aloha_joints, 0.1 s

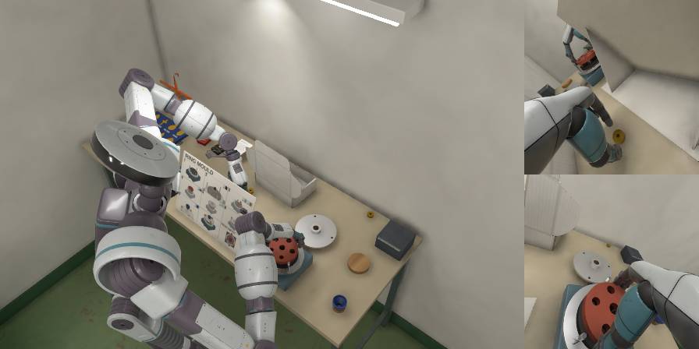R joints 59 21 -73 129 13 -102 66, 475 108 924, 2 -1 -100, 97 25 2, 119, tips 22 -11 152, 30 129 154, 6 128 155. L joints 99 106 -120 121 115 -37 -78, 315 477 845, 0 0 -100, -42 91 0, 25, tips 21 -26 153, 22 -89 155, 9 -54 93. Torso joints 517. Base. Camera 388 -939 2440, 2 69 -72, 100 -7 -4
[1.720, 1.854, -2.097, 2.104, 2.014, -0.645, -1.355, 0.21, 0.021, -0.026, 0.153, 0.022, -0.089, 0.155, 0.009, -0.054, 0.093, 1.034, 0.375, -1.273, 2.260, 0.221, -1.776, 1.149, 1.00, 0.022, -0.011, 0.152, 0.030, 0.129, 0.154, 0.006, 0.128, 0.155, 0.517, 0.000, 0.000, 0.000]

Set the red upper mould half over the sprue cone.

[1.720, 1.854, -2.097, 2.104, 2.014, -0.645, -1.355, 0.21, 0.021, -0.027, 0.153, 0.022, -0.090, 0.155, 0.009, -0.054, 0.093, 1.031, 0.376, -1.279, 2.256, 0.213, -1.770, 1.147, 0.88, 0.021, -0.003, 0.153, 0.030, 0.117, 0.157, 0.005, 0.123, 0.155, 0.517, 0.000, 0.000, 0.000]
